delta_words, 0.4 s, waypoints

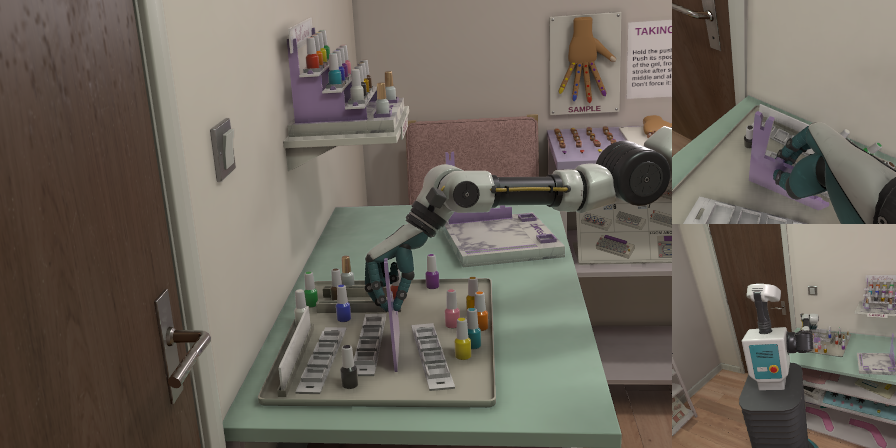R 43 585 1326, -4 93 -37, -99 0 11, 0, tips 15 37 124, 23 52 125, 6 52 125, -9 40 59, -21 41 54. Base. Camera 691, -3 31 95, 100 8 0

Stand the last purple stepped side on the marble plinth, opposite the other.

R up 25 away 10 tipaway 0 close 1t501514495i498492497m499493496r499502497l500501497 B500500500
